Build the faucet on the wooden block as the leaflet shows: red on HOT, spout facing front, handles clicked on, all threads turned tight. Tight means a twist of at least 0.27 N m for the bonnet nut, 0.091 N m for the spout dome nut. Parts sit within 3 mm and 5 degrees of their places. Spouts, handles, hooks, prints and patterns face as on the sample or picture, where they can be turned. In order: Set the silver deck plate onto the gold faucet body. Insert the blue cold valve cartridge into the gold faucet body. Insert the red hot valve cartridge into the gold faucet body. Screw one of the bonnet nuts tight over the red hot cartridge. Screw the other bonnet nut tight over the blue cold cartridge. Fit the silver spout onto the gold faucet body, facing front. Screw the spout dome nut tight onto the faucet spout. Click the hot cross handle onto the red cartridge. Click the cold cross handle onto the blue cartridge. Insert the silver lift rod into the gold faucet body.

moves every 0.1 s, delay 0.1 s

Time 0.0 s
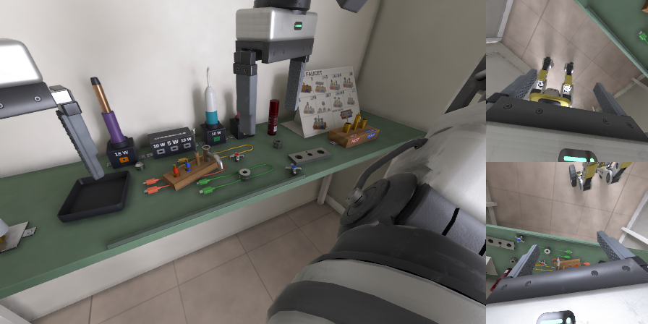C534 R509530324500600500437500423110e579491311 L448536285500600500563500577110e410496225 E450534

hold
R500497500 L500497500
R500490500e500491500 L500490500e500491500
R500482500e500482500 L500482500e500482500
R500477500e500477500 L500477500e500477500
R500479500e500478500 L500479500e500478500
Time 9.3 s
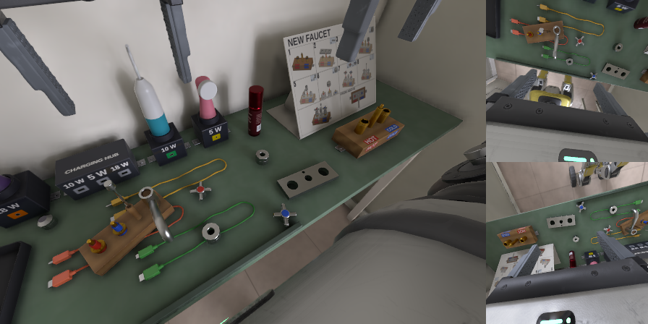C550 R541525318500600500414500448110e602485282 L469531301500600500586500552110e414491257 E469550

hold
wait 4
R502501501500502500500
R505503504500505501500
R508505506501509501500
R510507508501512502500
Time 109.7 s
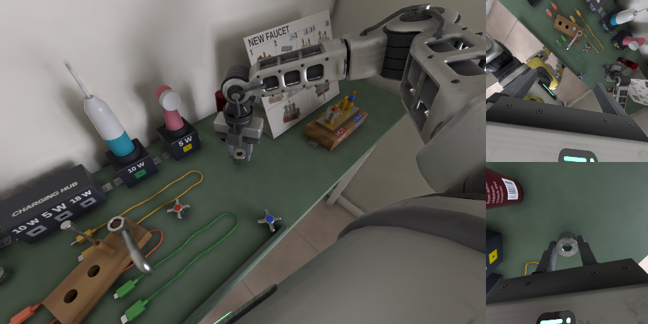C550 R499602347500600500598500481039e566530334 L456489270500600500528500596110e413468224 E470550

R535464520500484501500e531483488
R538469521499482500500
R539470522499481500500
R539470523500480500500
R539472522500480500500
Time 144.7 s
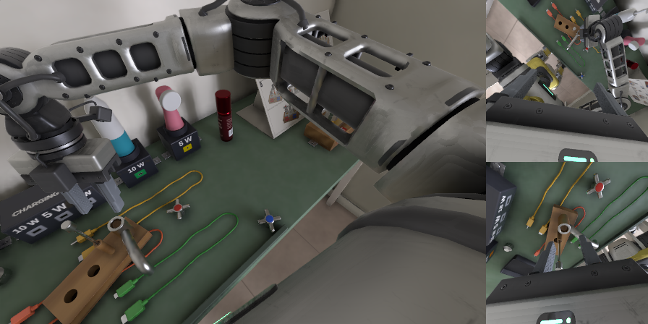C550 R435586292502598479600500506046e503528324 L456489270500600500528500596110e412468224 E470550

R499522498
R501520496
R500518496
R500513497
R500508498
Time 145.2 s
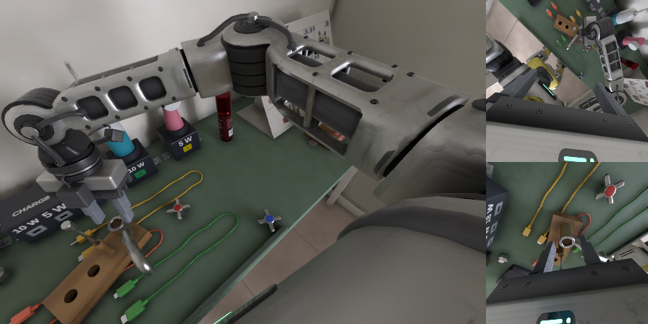C550 R435597291501598479600500505046e502533324 L456489270500600500528500596110e412468224 E470550

hold
hold
R500500500500500500460
R500500500500500500460
R500500500500500500469
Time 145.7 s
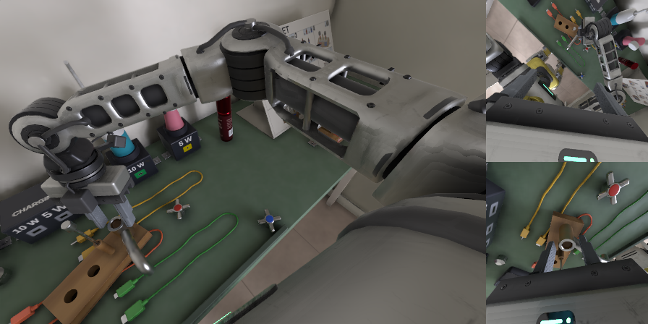C550 R435599291501598479600500505030e502533323 L456489270500600500528500596110e412468224 E470550

hold
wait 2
R500491500
R500482500
R500476500
R500474500
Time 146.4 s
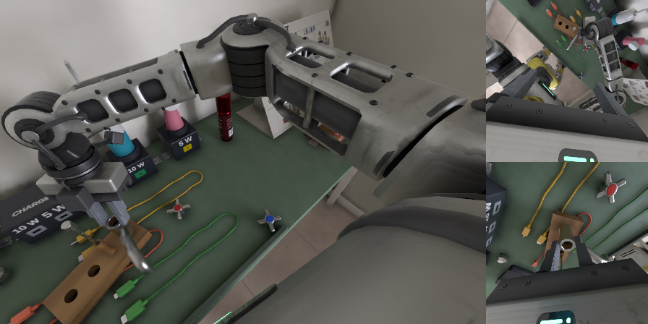C550 R435594291501598479600500505030e503530324 L456489270500600500528500596110e412468224 E470550

R500473500
R501472501
R510469507
R520467513
R532475522
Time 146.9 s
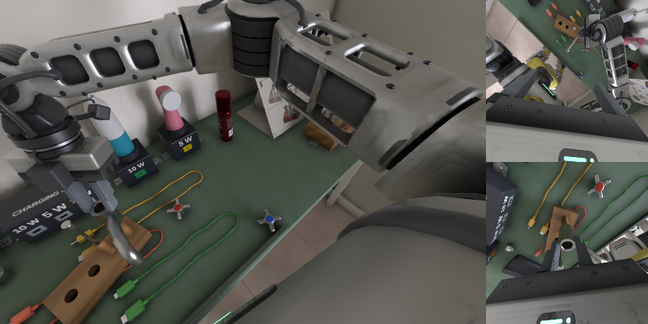C550 R438579293501598480600500505030e508522326 L456489270500600500528500596110e413468224 E470550

R542487528
R546494531
R546494530
R546494530500501499500
R546494530
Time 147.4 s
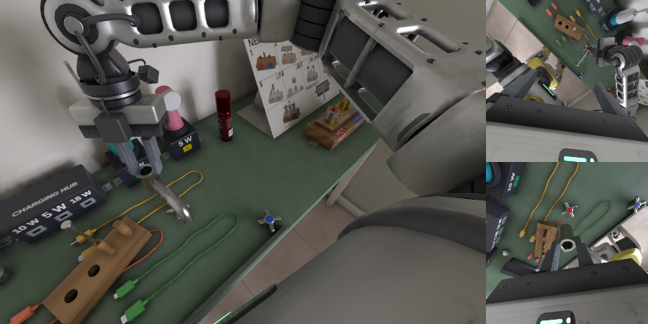C550 R462572310501598480600500504030e533520335 L456489270500600500528500596110e412468224 E470550

R546494531
R546494531499500500500e548498500
R546494530499501500500
R545494530
R545494531
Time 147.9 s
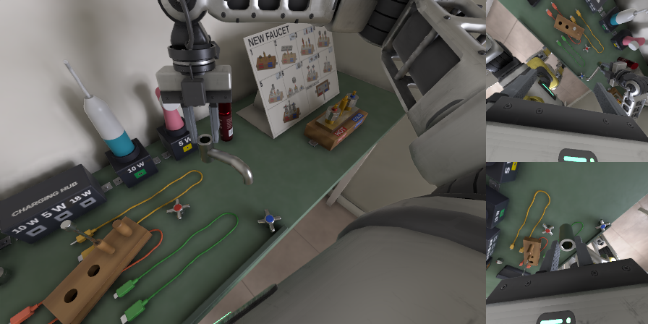C550 R487569327500598479600501503030e559520335 L456489270500600500528500596110e412468224 E470550

R546494531
R546494531
R545494531500501499500
R545494530
R545494530
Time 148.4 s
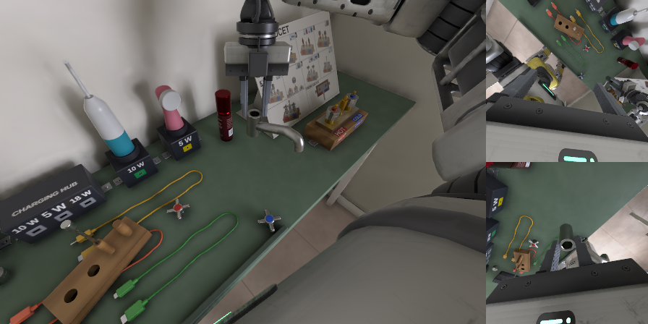C550 R509566342500598479600500503030e578522329 L456489270500600500528500596110e412468224 E470550

R546494531e522500488
R546495531500501500500e520499488
R546494530
R545494530
R545494531
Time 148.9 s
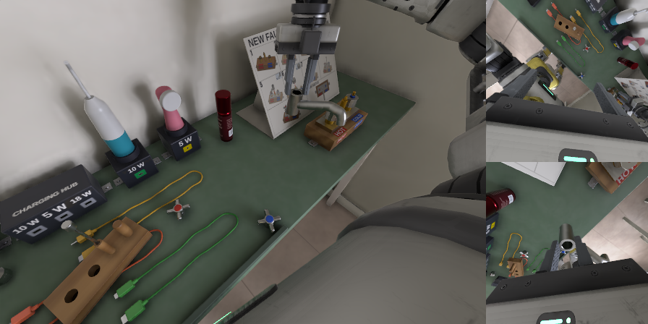C550 R536563360500598479600501502030e588523323 L456489270500600500528500596110e412468224 E470550

R545495531500501499500
R545494531
R545494531
R545494531
R545495532
